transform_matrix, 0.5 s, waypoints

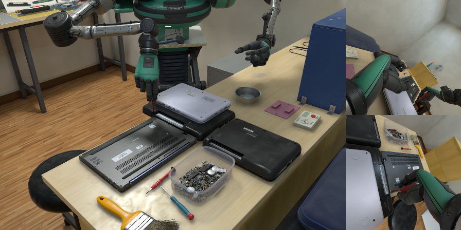R 435 -118 103, -13 -6 -99, 99 -11 -13, 9, tips 17 33 124, 24 58 125, 6 56 125, -10 43 56, -22 42 51. L 363 211 207, 37 -93 -2, -93 -36 -3, 42, tips 15 -18 124, 23 -75 126, 6 -75 125, -10 -40 66, -21 -39 60. Base. Camera 1373 -137 584, -85 8 -51, 11 99 -2
right matrix: 0.102 0.986 -0.132 0.435 0.992 -0.110 -0.060 -0.118 -0.074 -0.125 -0.989 0.103; gripper: 0.009; thumb: 0.017 0.033 0.124; index: 0.024 0.058 0.125; middle: 0.006 0.056 0.125; ring: -0.010 0.043 0.056; little: -0.022 0.042 0.051
left matrix: -0.022 -0.931 0.365 0.363 -0.031 -0.365 -0.931 0.211 0.999 -0.032 -0.021 0.207; gripper: 0.042; thumb: 0.015 -0.018 0.124; index: 0.023 -0.075 0.126; middle: 0.006 -0.075 0.125; ring: -0.010 -0.040 0.066; little: -0.021 -0.039 0.060
base: 0.000 0.000 0.000

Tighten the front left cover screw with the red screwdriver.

right matrix: -0.504 0.861 -0.071 0.432 0.861 0.495 -0.116 -0.116 -0.065 -0.120 -0.991 0.102; gripper: 0.001; thumb: 0.016 0.050 0.118; index: 0.022 0.050 0.122; middle: 0.006 0.052 0.123; ring: -0.010 0.044 0.056; little: -0.021 0.042 0.050
left matrix: -0.022 -0.931 0.365 0.363 -0.031 -0.364 -0.931 0.211 0.999 -0.032 -0.021 0.207; thumb: 0.015 -0.018 0.125; ring: -0.010 -0.041 0.066
